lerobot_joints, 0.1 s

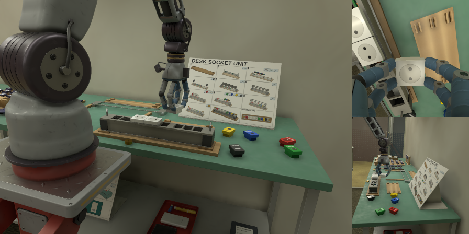R joints 18 20 125 0 34 -2, 699 -135 117, 1 0 -100, 96 -28 1, 43, tips 18 -29 146, 18 29 146, -18 29 146, -18 -30 146. Torso joints 392. Base. Camera -65 -368 322, 91 27 -30, 30 -95 4
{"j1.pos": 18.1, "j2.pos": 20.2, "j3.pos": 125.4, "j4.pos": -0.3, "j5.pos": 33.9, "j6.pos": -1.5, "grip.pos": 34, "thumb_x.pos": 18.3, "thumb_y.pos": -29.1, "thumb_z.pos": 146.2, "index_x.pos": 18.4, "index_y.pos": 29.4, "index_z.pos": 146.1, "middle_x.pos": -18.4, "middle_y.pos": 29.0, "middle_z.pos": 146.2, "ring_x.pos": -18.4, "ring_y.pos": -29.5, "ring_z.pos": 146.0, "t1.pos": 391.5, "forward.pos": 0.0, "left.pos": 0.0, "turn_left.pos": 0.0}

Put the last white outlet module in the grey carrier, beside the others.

{"j1.pos": 11.1, "j2.pos": 15.7, "j3.pos": 131.9, "j4.pos": 0.2, "j5.pos": 32.4, "j6.pos": -4.6, "grip.pos": 22, "thumb_x.pos": 18.3, "thumb_y.pos": -15.4, "thumb_z.pos": 142.4, "index_x.pos": 18.4, "index_y.pos": 9.4, "index_z.pos": 140.6, "middle_x.pos": -18.4, "middle_y.pos": 8.9, "middle_z.pos": 140.6, "ring_x.pos": -18.4, "ring_y.pos": -9.7, "ring_z.pos": 140.4, "t1.pos": 391.5, "forward.pos": 0.0, "left.pos": 0.0, "turn_left.pos": 0.0}
